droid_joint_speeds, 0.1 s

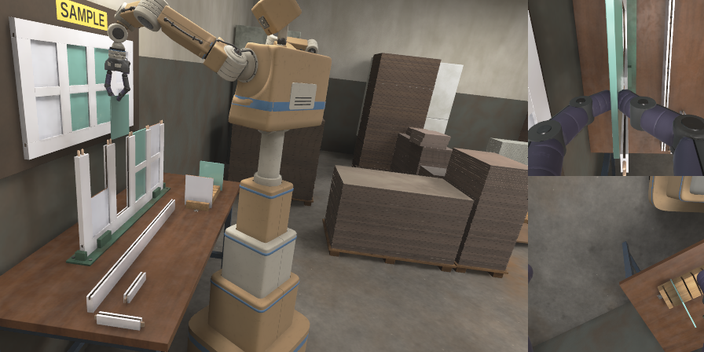R joints 116 2 71 133 83 30 38, 172 -497 1293, 0 0 -100, 0 100 0, 126, tips 0 -74 146, 0 74 147. L joints 129 41 -137 72 -76 32 148, 454 451 1287, 8 -1 -100, -84 -55 -6, 0, tips 0 7 145, 0 -7 146. Torso joints 748. Base. Camera -809 1172 1453, 55 -78 -30, -79 -60 11

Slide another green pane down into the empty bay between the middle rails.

[0.00, 0.00, 0.00, 0.00, 0.00, 0.00, 0.00, 0.00, 0.000, 0.000, 0.000, 0.000, 0.000, 0.000, -0.06, 0.04, 0.03, 0.06, 0.05, -0.07, 0.05, 1.00, 0.000, 0.000, 0.000, 0.000, 0.000, 0.000, 0.000, 0.000, 0.000, 0.00]
